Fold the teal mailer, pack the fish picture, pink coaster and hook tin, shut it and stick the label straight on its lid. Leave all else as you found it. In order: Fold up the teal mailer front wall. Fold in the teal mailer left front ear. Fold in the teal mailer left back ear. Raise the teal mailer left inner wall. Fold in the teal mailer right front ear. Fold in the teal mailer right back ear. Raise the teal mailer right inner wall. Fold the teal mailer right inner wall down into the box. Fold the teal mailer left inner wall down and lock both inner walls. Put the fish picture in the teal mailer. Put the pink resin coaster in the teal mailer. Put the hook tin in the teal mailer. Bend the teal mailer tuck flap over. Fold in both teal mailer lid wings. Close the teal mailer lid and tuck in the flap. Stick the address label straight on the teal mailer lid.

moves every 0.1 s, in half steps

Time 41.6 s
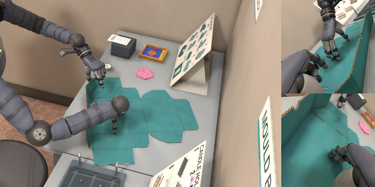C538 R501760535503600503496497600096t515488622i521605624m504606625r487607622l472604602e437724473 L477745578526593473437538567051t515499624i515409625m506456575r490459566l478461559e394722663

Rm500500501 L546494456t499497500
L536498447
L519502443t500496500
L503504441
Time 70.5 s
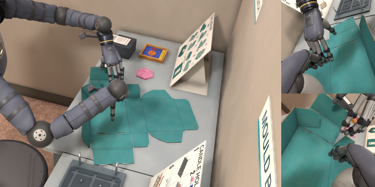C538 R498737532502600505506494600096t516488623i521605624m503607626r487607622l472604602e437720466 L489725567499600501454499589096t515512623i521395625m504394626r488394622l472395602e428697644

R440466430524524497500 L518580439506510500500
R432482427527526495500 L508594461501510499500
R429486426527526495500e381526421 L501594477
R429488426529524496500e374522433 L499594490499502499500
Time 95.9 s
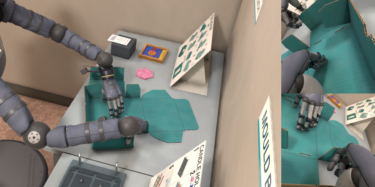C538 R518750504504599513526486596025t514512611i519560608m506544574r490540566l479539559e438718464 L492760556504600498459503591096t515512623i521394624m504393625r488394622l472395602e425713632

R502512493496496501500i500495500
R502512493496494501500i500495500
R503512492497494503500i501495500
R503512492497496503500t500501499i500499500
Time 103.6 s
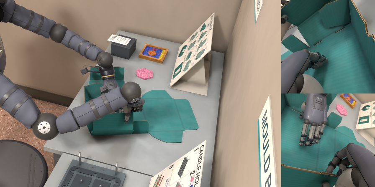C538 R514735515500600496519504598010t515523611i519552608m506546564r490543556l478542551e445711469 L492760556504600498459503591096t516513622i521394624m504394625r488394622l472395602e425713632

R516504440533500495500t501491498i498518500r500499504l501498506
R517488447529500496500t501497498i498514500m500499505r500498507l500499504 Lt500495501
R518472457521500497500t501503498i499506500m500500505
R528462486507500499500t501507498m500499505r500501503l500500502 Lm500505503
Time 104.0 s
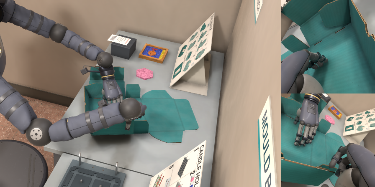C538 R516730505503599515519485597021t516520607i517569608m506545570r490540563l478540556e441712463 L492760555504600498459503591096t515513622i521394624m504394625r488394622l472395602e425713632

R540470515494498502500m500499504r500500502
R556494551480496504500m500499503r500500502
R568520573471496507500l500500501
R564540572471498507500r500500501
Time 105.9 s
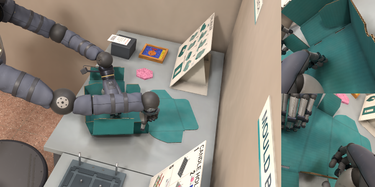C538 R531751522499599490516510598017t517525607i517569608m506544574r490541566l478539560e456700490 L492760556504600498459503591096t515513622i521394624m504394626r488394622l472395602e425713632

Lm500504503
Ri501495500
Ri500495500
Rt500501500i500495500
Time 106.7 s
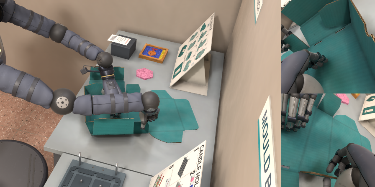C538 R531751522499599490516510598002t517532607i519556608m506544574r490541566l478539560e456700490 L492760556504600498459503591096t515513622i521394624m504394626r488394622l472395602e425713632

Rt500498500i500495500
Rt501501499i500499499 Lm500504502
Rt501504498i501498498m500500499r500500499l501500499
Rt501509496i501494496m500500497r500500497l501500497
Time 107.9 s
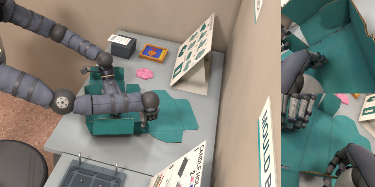C538 R531750523499599490515510598000t517535607i519551607m507545568r490540559l479539553e456700490 L492760556504600498459503591096t515513622i521394624m504393625r488394622l472395602e425713632

hold
Rm500500497r500501498
hold
R503506497499500499500m500500498r499501499l500501499
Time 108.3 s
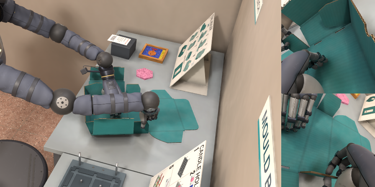C538 R531750523499599490515510598000t517535607i519551607m507546565r490541557l479540552e455700490 L492760556504600498459503591096t515513622i521394624m504393625r488394622l472395602e425713632

R488498495499500493500
R471492494498500489500e464554433 L494562508
R461490492498498489500i502493495m500500499r500501499l500501500
R458494492498498489500
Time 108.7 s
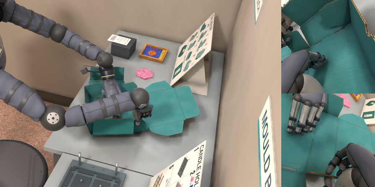C538 R524747522509599488515510598000t516535607i519552607m507546563r490542556l478542551e449709478 L492760556503600498459503591096t516513622i521394624m505393625r488394622l472395602e425713632

R458500492498498489500
R458506492498498489500 Lt499495501
R457512490498500489500 Lm499504504
R458518492497500487500
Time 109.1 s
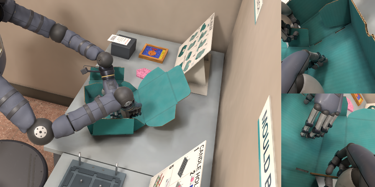C538 R515747520519597486516511598000t515535607i519552607m507546562r490543556l478542551e440717468 L492760556503600498459503591096t515513622i521394624m504394625r488394622l472395602e425713632

R458524492497498487500
R468524494499498490500
R485518495 Lt499495501
R500510497
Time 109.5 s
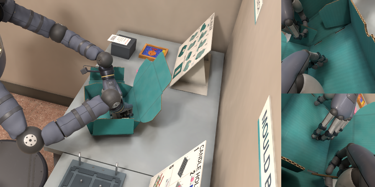C538 R509750519526595486516510598000t515535607i519552607m507546562r490543556l478542551e433721461 L492760556504600498459504591096t515513622i521394624m504394626r488394622l472395602e425713632

Rt505509495m500499501 Lm500504503
hold
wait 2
R493516498500500497500 Lt499492503i500503502m499504502r500501500l500501501
R483526496499500493500 L494558508t500481503i500516502m500511500r500510500l500507504
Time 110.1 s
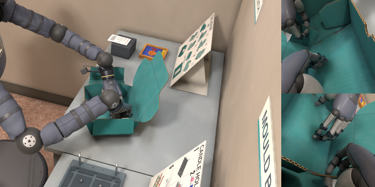C538 R507751519528595486516510598000t516535607i519551607m507545562r490543556l478542551e432722460 L492760555503600498459503591096t515513622i521396625m504394625r488395622l472396602e425713632

R479532495498498491500 L494534508t500480502m500512500r500511500l500509505
R483534493499498493500 L495500510t500482502i500511500m500514501r500511500l501509504e513482502
R490536498 L495460510t501484501i500514500m501515501r500511500l501510504e515468511
R496534501t505510494i501494498 L498420510t500487500i500513500m501514501r500511500l500509502e518456514
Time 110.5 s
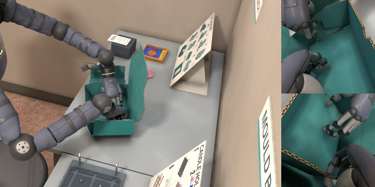C538 R504755519533593486515510598000t516534607i520550606m507545560r490543555l478542551e426725456 L491755557499600502460498592068t515494624i521413625m504408625r488411622l473409609e427710633

R499528501499500501500 L500392506t500487500i500512500m500512500r500511500l500513501e520448514
L494396514500502503500t500487500i500513500m500512500r500511500l500512500
R503516497 L478424541497506508500t500496500i500505500m500512500r500511500l500509500
L463456570494512511500t500498500i500505500m500510500r500505500l500505500
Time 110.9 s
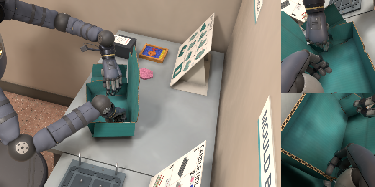C538 R504756519534593485515510598000t517534607i520550606m507546560r490543555l478542551e425725457 L488735563496600501462497593043t515482624i521425625m504423625r488425622l472424609e429702638

L452484591491514514500t500498500m500505500r500504500
R501512499500502503500 L451498589491514514500t500497500m500503500
R502512496 L468504555492510509500t501487498i500507499m500503499
Lt500499500i501500500m500501500
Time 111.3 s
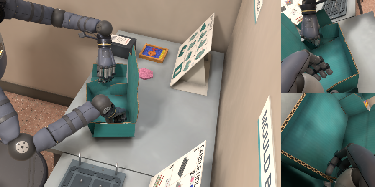C538 R504757519534593485515510598000t517534607i520550606m507546561r490543555l478542551e425725457 L479734577490599496470501595029t515474624i521431625m504428625r488427622l472425609e421703652

Li500498500
L503504497501500501500
hold
Rt504511493i500496499 L501506501
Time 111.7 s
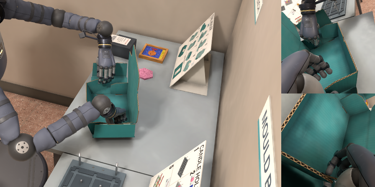C538 R504757519534593485516510598000t517534607i520550606m507546561r490543555l478542551e425725457 L479734577489599496470501596036t515478624i521427625m504427625r488427622l472425609e421703651

L507520505500502500500
L512538508500504497500
L511546506500506497500
L507546505499504499500
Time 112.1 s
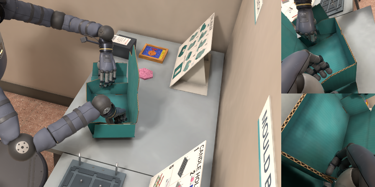C538 R504757519533593485515510598000t517534607i520550606m507546561r490543555l478542551e425725457 L481741578490599496473501596036t515478624i521427625m504427625r488427622l472425609e420706651

L504546504
L501548504
L501546504
L500542503e493510501
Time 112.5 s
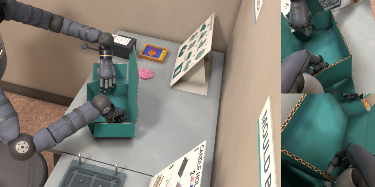C538 R504757519534593485515511598000t517534607i520550606m507546561r490543555l478542551e426725457 L481751579490599496473502596036t515478624i521427625m504427625r488427622l472425609e418710650

L501528501
hold
hold
Rt504512492i500497499 Lt501501500
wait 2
L499500499
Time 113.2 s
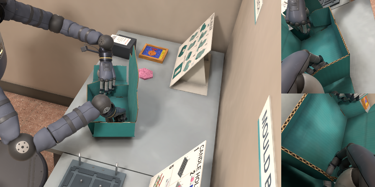C538 R504757519534593484515511598000t517534607i520550606m507546561r490543555l478542551e426725457 L481753579490599496474502596036t515478624i521427625m504427625r488427622l472425609e418710650

L497498497
L496498498
hold
hold
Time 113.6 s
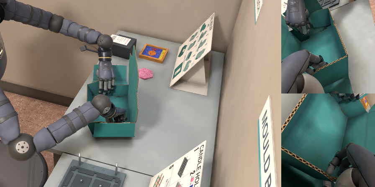C538 R504757519534593485515511598000t517534607i520550606m507546561r490543555l478542551e426725457 L480752579490599496473502596036t515478624i521427625m504427625r488427622l472425609e417710650

hold
L501498499t500496500i500504500m500505500r500506500l500505500
Ri500498500 L501494499
Lt500496500i500504500m500505500r500506500l500505500
L503498500t500496500i500504500m500505500r500506500l500505500
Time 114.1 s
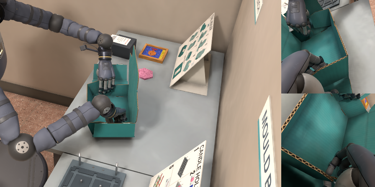C538 R504757519534593485515511598000t517534607i520550606m507546561r490543555l478542551e425725457 L480752579490599496473501596028t515475624i521431625m504432625r488433622l472430609e417710651

Li500504500m500505500r500506500l500505500
Lt500496500i500504500m500505500r500506499l500499500
Lt500496500i500504500m500505500r500506499l500499500
Lt499496500i500504500m500505500r500505500
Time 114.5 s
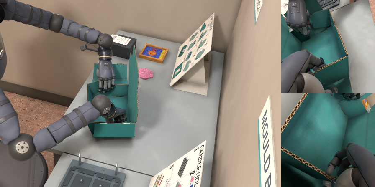C538 R504757519534593485515511598000t517534607i520550606m507546561r490543555l478542551e426725457 L480751579490599496474501596017t516470624i521436625m504439625r488441621l473431609e418710651

R503512500 Lt499496500i500505500m500505500r500504500
R501512499 Lt500496500i500505500m500505500r500505500
Lt500496500i500505500m500505500r500505500
Lt500496500i500505500m500505500
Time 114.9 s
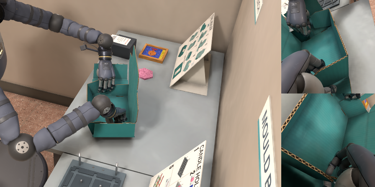C538 R504757519534593485515511598000t517534607i520550606m507546561r490543555l478542551e425725457 L480751579490599496474502596006t515465624i521442625m504445625r488447622l473430609e418710651

L506508498497500508500t500496500i500505500m500505500
L510512496493502517500t500496500i500505500m500503500
L512514495490502522500t500499500i500501500m500501500r500503500
L510516494490502522500t501492497i500503498m500502499r500504500
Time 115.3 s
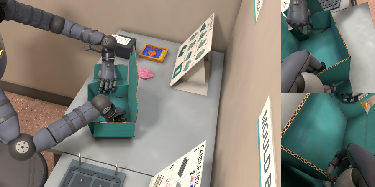C538 R504757519534593484515511598000t517534607i520550607m507546561r490543555l478542551e425725457 L481753579481598492474503597001t515463625i521447626m504449626r488450622l473431609e420710647

L510516494493502522500t502485494i500507497m500504498l500501500
L510516494493502522500t502481492i499508496m501505497r500503499
L512518495492500521500t502481492r501504498l500501500
L509520495492500521500l500501500
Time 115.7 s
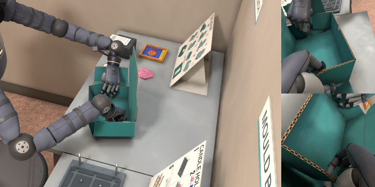C538 R504757519534593484515511598000t517534607i520549607m507547562r490543555l478542551e426725457 L482756577466593486475505597000t515462624i520448624m504449625r487451622l473431609e424710639

L506522498495500515500t502482493
L503526500i500506498
L500524503
L498520504501498504500
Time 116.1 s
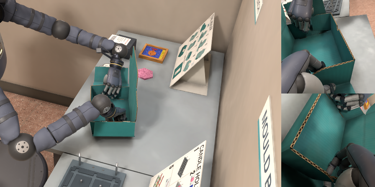C538 R504757519534593484515512598000t517534607i520549607m507547562r490543556l478542551e426725457 L483757577462591485476506597000t515462624i520449624m505449625r488450623l473432609e426710634

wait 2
Rt502507496i500499500m500499501
Rt500501500i500499500m500500501 Lt503482493i500505498r501506497l500501500
Rt500498500i500502501
Rt501497499i500503500
Rt501496500i499505500
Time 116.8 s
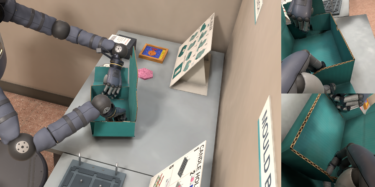C538 R504757519534593484515511598003t517531608i520551608m507547562r490543555l478542551e426725457 L483757577462591485477506597000t515462624i521449624m505449625r488450623l473433609e426710634

Rt500493499i498512500m500500502r500499502l500499501
Rt499489498i497517500m500498505r500499505l501498505
Rt499493499m499497508r500498510l500499503
R504512496t500500499i499507500m499497512r500499509l501499505
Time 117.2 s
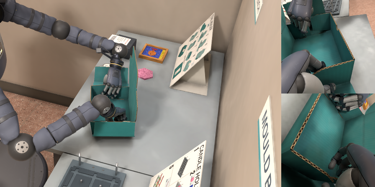C538 R504756519534593485516510598020t516521606i517567607m507545567r490542558l478540554e425725457 L483757577462591485477506597000t515462624i521449624m505449625r488450623l473433609e426710634

Rm499499509r500499508l501499504
Rt501503500r500499508
Rm501500500r500500509l500499502
R506518498m500500499r500500510l500500502
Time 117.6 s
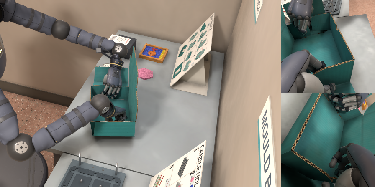C538 R504756519535593485516510598017t517524606i517570607m506544575r490540562l478539559e425725456 L483757577462591485476506597000t515462624i521449624m505449625r488450623l473433609e426710634

Rm500500499r500500511 Li499504498r501507496l500501500
R506510498r499501511
R506494498r499501512
R503468500r499502510
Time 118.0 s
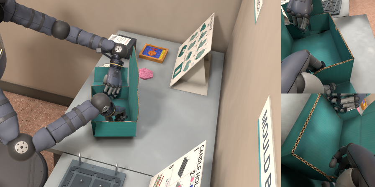C538 R504754518534593485516510598017t517525606i517570607m506544574r490539572l478539560e426725456 L483758576462591485476506597000t515461624i520448624m505449625r488450622l473433609e426710634

R494434500r500502506
R486410494500500503500r500501496 L497518505
R482406486501500504500r501500492
R484418466505500509500 L498518504
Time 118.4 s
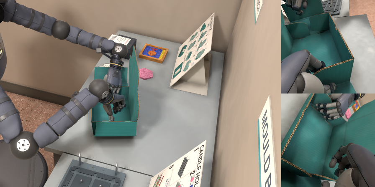C538 R500735516532594486515510598017t517525606i517570607m506544574r490541569l478539560e429719453 L483758577462591485476506597000t515461624i520448624m505449625r488450622l473433609e426710635

R487436440509498513500r500499497
R491456417512498519500r500500498
R494472406514498522500r500500499
R496480402516498524500
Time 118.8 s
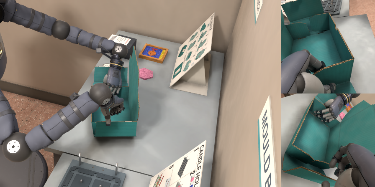C538 R497726499519598495513502599017t517525606i517570607m506544574r490540566l478539560e427712445 L483758576462591485476506597000t515461624i520448624m505449625r488450622l473433609e426710634

R495482401514498522500
R495482401513496523500
R496484402513496523500
R499486423510498518500
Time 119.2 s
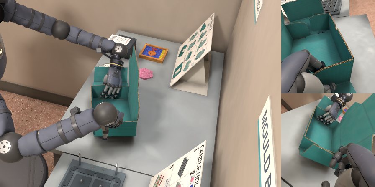C538 R495722478503600506511494599017t517525606i517570607m506544574r490540566l478539560e424707439 L483758576462591485476506597000t515461624i520448624m505449625r488450622l473433609e426710634

R499494463505500509500
R502500493
Li500504499r501507496l500501500
hold
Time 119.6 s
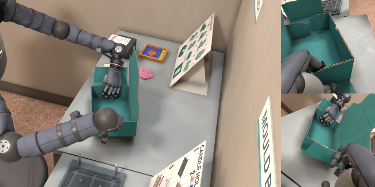C538 R494722476501600507511493599017t517525606i517570607m506544574r490540566l478539560e424705438 L483758576462591485476506597000t515461624i521448625m505449625r488450622l472434609e426710634

R504502502
hold
Rt500498504i499504506m500500504r500499501
Rt500488513i500515515m499501520r500498512l501498505
Rt502476517i501527516m498522541r498509538l501500525
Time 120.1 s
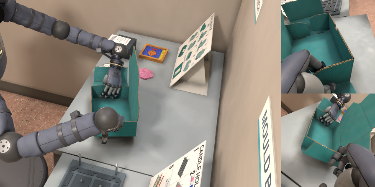C538 R495722476501600507511493599031t518517616i516581620m505543589r490538575l479537564e424705438 L483758576462591485476506597000t515461624i521448625m505449625r488450622l472434609e426710634

Rt501469511i503529508m498555543r497542552l497524545
Rt498477503i505518501m499552526r496567538l492559537
Rm500536508r499554514l493561514
Rt497495499m500516500r501522500l497535497
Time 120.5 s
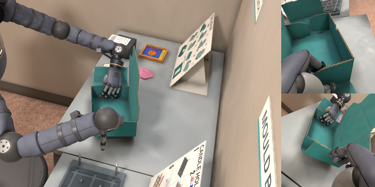C538 R495722476501600507511493599096t516489623i521605624m504601626r487602623l472596606e424705438 L483758576462591485476506597000t515461624i521448625m505449625r488450622l472434609e426710634

Rr501508498l500511495 Lt502483494i500503499l501501500
Rl500506497
Rl500504498
Rt500504501i500493501m500496500r500496500l500500501
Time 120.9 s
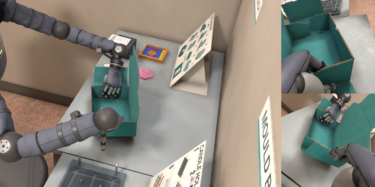C538 R495722476501600507511493599096t515488623i521605624m504606625r487606621l472604602e424705438 L483758576462591485476506597000t515461624i521448625m505449625r488450622l473435609e426710634

Rt500505501m500495500r500495500l500497502
Rt500506501m500495500r500495500
Rt500505501i500499500m500499500r500496500l500497502
Rt500513502i500494501m500497500
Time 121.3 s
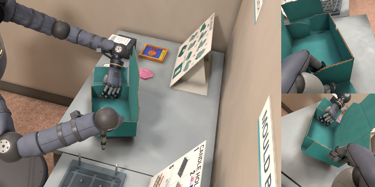C538 R495722476501600507511493599089t515495625i521598625m504601625r488600622l472600605e424705438 L483758576462591485476506597000t515461624i521448625m505449625r488450622l473435609e426710634

Rt500501500i499500500m500498500
Ri500501500
Lr501508495
Ri500501500
hold
